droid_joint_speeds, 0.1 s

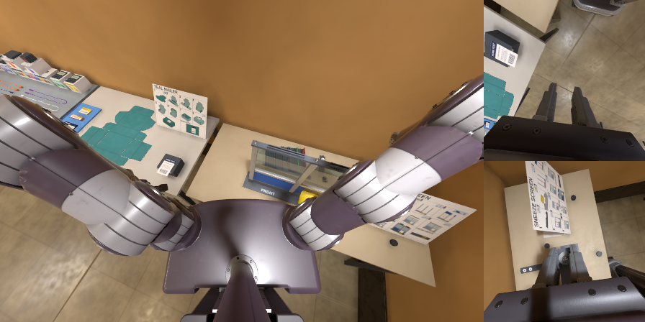R joints 53 23 1 123 125 -28 105, 225 -555 1210, -16 -43 -89, -94 34 0, 21. L joints 54 -6 41 136 68 -6 -32, 171 382 1130, 3 22 -98, -100 -1 -4, 28. Torso joints 917. Base. Head 0 62. Camera 5 -1 1774, 47 0 -88, 0 -100 0

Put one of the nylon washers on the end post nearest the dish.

[0.00, 0.02, 0.00, -0.01, 0.00, 0.00, 0.00, 0.60, 0.00, 0.00, 0.00, 0.00, 0.00, 0.00, 0.00, 0.70, 0.000, 0.000, 0.000, 0.00, 0.00, 0.00]
